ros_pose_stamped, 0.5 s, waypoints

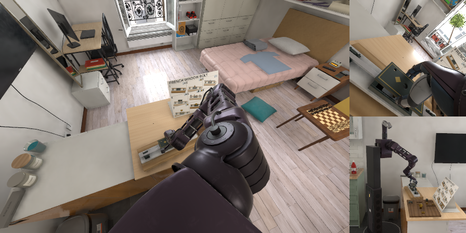R 324 -250 129, 0 0 -100, 93 -38 0, 52, tips 13 8 105, 19 72 105, 6 72 105, -8 36 47, -18 35 43. Base. Head -48 55. Camera 99 -57 810, 38 -42 -82, -74 -67 0
pose: {position: {x: 0.3245, y: -0.2503, z: 0.1294}, orientation: {x: 0.831, y: 0.557, z: 0.000, w: 0.003}}
gripper: {position: 0.0520}
thumb: {thumb_x: 0.0133, thumb_y: 0.0078, thumb_z: 0.1046}
index: {index_x: 0.0194, index_y: 0.0724, index_z: 0.1054}
middle: {middle_x: 0.0055, middle_y: 0.0723, middle_z: 0.1051}
ring: {ring_x: -0.0083, ring_y: 0.0357, ring_z: 0.0473}
little: {little_x: -0.0185, little_y: 0.0346, little_z: 0.0429}
base: {forward: 0.0000, left: 0.0000, turn_left: 0.000}
head: {pan: -0.837, tilt: 0.959}

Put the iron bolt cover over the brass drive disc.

pose: {position: {x: 0.3238, y: -0.2510, z: 0.1164}, orientation: {x: 0.831, y: 0.557, z: 0.000, w: 0.003}}
gripper: {position: 0.0370}
thumb: {thumb_x: 0.0143, thumb_y: 0.0418, thumb_z: 0.0966}
index: {index_x: 0.0187, index_y: 0.0545, index_z: 0.1035}
middle: {middle_x: 0.0051, middle_y: 0.0546, middle_z: 0.1011}
ring: {ring_x: -0.0084, ring_y: 0.0358, ring_z: 0.0471}
little: {little_x: -0.0182, little_y: 0.0347, little_z: 0.0429}
base: {forward: -0.0001, left: -0.0001, turn_left: 0.000}
